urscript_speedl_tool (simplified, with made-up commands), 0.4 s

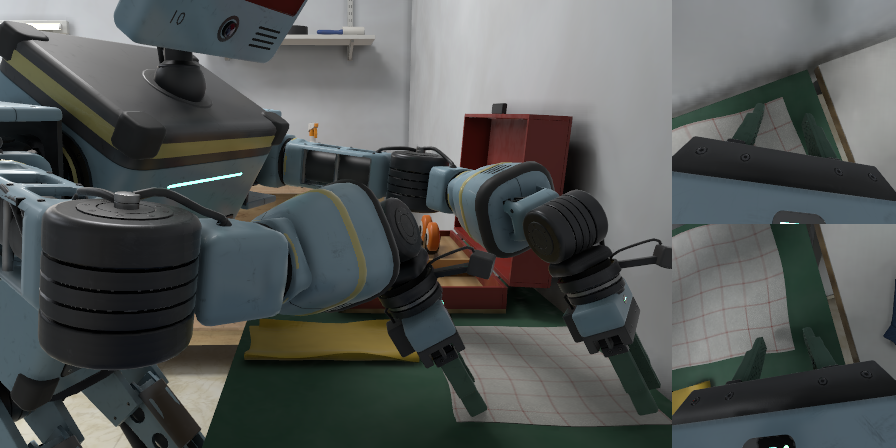R 152 313 599, 51 86 0, -2 2 -100, 53. L 356 313 597, 42 87 -24, -52 2 -85, 53. Base. Camera 1150, 0 19 98, 100 0 0

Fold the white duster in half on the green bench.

right: speedl(in_tool([-0.024, -0.002, 0.043, 0.02, -0.01, 0.01]), a=5)
right: rq_move(133)
left: speedl(in_tool([-0.028, 0.000, 0.041, 0.00, -0.01, 0.00]), a=5)
left: rq_move(131)
set_base([0.000, 0.000, 0.000])
